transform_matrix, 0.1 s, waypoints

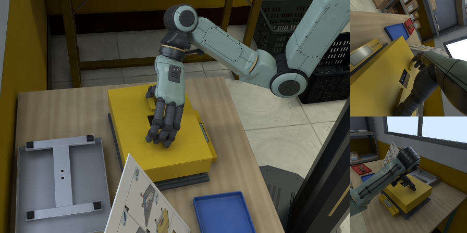R 451 245 121, 37 24 -90, -52 86 2, 115, tips 20 -27 139, 29 146 137, 5 134 142, -17 134 141. Base. Camera 241 959 951, 14 -66 -74, -95 -30 8
matrix: -0.775 -0.515 0.365 0.451 -0.457 0.857 0.239 0.245 -0.436 0.018 -0.900 0.121; gripper: 0.115; thumb: 0.020 -0.027 0.139; index: 0.029 0.146 0.137; middle: 0.005 0.134 0.142; ring: -0.017 0.134 0.141
base: 0.000 0.000 0.000

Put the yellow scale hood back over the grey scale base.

matrix: -0.775 -0.515 0.366 0.451 -0.456 0.857 0.239 0.246 -0.437 0.019 -0.899 0.108; thumb: 0.018 -0.024 0.140; index: 0.027 0.126 0.145; middle: 0.005 0.134 0.143
